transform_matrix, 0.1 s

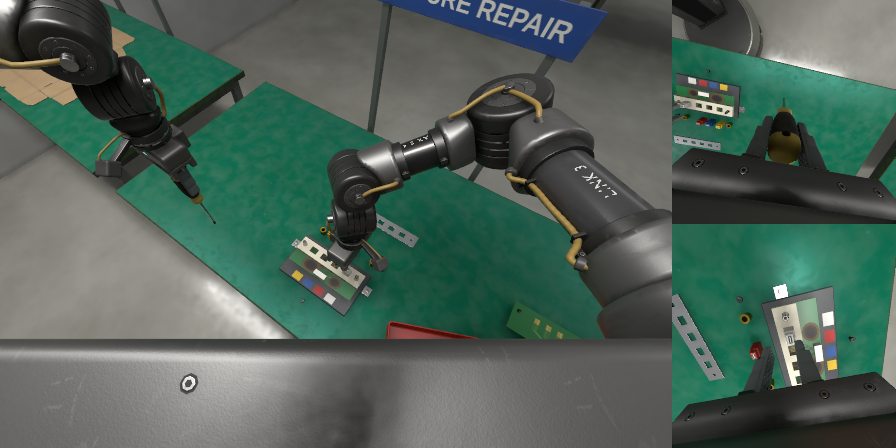R 389 -31 879, 0 0 -100, -81 58 0, 30. L 471 301 1074, -1 0 -100, 60 80 0, 32. Base. Head 0 60. Camera 117 0 1527, 50 0 -87, 0 -100 0
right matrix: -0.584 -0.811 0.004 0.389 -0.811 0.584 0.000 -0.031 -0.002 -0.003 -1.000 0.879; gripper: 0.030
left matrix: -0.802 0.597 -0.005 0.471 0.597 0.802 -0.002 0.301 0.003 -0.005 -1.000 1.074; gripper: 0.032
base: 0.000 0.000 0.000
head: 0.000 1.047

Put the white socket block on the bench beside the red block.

right matrix: -0.585 -0.811 0.002 0.379 -0.811 0.585 0.000 -0.029 -0.001 -0.001 -1.000 0.857
left matrix: -0.802 0.597 -0.005 0.471 0.597 0.802 -0.002 0.301 0.003 -0.004 -1.000 1.074; gripper: 0.000
